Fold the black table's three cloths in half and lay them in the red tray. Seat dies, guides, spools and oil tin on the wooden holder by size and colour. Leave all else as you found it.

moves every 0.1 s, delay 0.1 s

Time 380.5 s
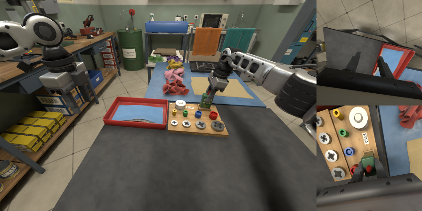C539 R562591377481598502511500599030e578535304 L437564329501600500510500599050e387521278 E500539

R500502500
R500502500
R500502500
R500503500
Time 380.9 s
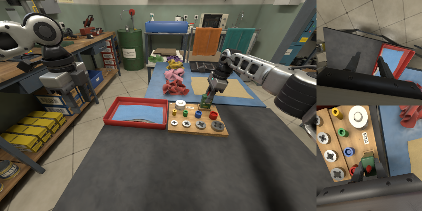C539 R562592377481598502511500599030e578535304 L437564329501600500510500599050e387521278 E500539

R500503500
R500503500
R500503500
R500503500
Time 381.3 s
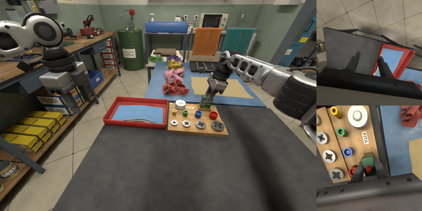C539 R562594377481598502511500599030e578536304 L437564329501600500510500599050e387521278 E500539

R500503500
R500502500
R500501500
R500501500
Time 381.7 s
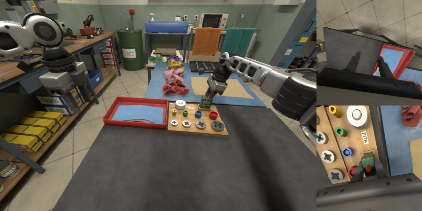C539 R562595377481598502511500599030e578537304 L437564329501600500510500599050e387521278 E500539

hold
hold
R500501500500500500520
hold
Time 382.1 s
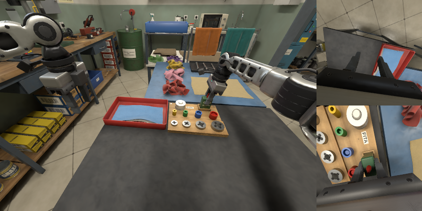C539 R562595377481598502511500599030e578537304 L437564329501600500510500599050e387521278 E500539

hold
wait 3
R500495500
R500490500500500500503
R500482500
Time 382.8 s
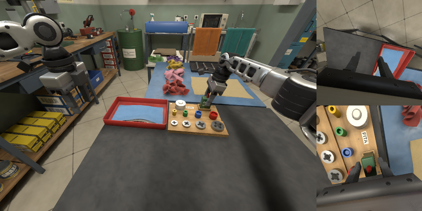C539 R562595377481598502511500599050e578537304 L437564329501600500510500599050e387521278 E500539

R500476500
R500471500
R500471498500500500504
R503473492
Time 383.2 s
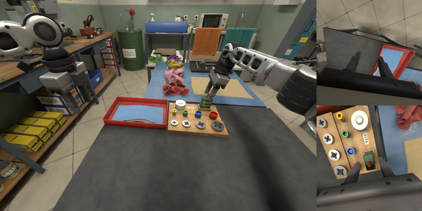C539 R562585377481598502511500599053e578532304 L437564329501600500510500599050e387521278 E500539

R507476486500500500504
R512482476
R515486468499500500504
R518489463
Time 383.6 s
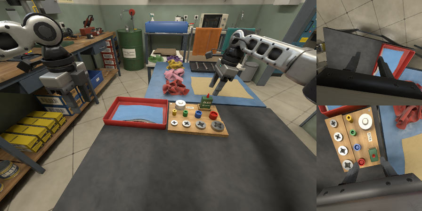C539 R565575371482598503511499599061e590527299 L437564329501600500510500599050e387521278 E500539

R518489461500500501503
R519490460e538496467
R519490460499500500504e532494467
R519491460
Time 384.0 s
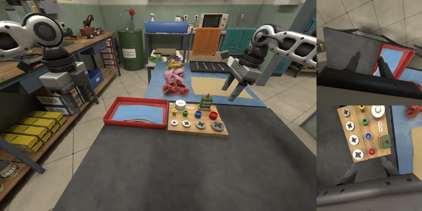C539 R573570354481598503511499599068e608526285 L437564329501600500510500599050e387522278 E500539

R518491461499499500504
R519490461
R519490461499500500503
R517490463
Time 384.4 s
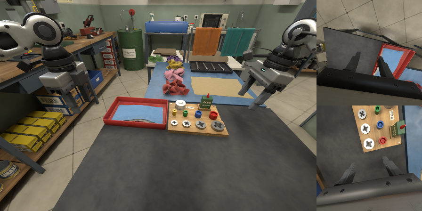C539 R581566337482598502510499599076e619525271 L437564329501600500510500599050e387521278 E500539

R516492467
R512494476
R508496484
R503498492
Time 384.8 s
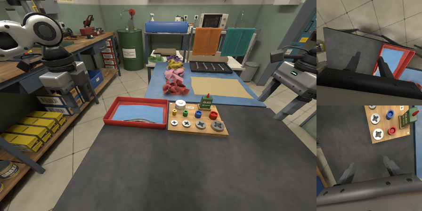C539 R587562323481598502511500599079e625527258 L437564329501600500510500599050e387521278 E500539

hold
hold
hold
hold
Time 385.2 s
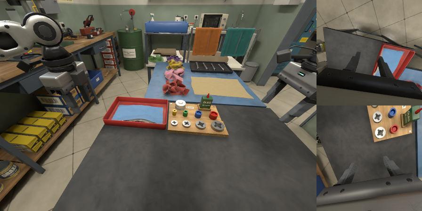C539 R588561321482598502511500599079e626527256 L437564329501600500510500599050e387521278 E500539

hold
hold
hold
hold
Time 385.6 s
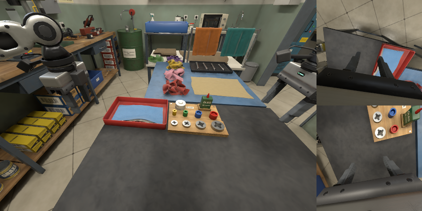C539 R588561321482598502511500599079e626527256 L437564329501600500510500599050e387521278 E500539

hold
hold
hold
hold
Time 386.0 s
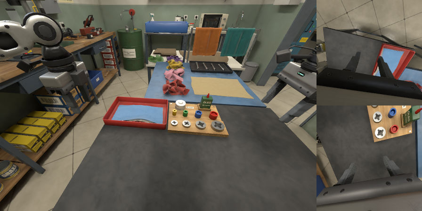C539 R588561321482598502511500599079e626527256 L437564329501600500510500599050e387521278 E500539

done
